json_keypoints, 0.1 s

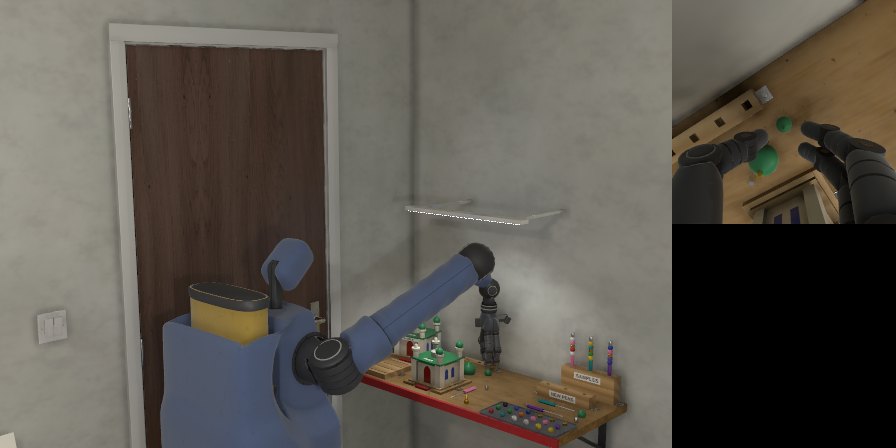R 938 -174 65, -1 0 -100, -61 -79 1, 39, tips 0 -31 176, 15 31 178, -15 30 178. Base. Camera -1581 -1869 1049, 71 69 -16, 70 -72 -1
{"arm": {"points": [939.0, -174.4, 185.5, 955.8, -150.7, 65.3, 919.7, -197.9, 65.6], "thumb": [0.0, -31.5, 176.0], "index": [15.2, 30.8, 177.8], "middle": [-15.2, 30.0, 178.0]}, "base": [0.0, 0.0, 0.000]}

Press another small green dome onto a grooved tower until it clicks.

{"arm": {"points": [941.6, -176.6, 174.9, 957.6, -152.1, 54.7, 924.4, -202.3, 55.1], "thumb": [0.0, -31.6, 175.9], "index": [15.2, 30.9, 177.7], "middle": [-15.2, 30.2, 178.0]}, "base": [-0.1, 0.0, 0.000]}
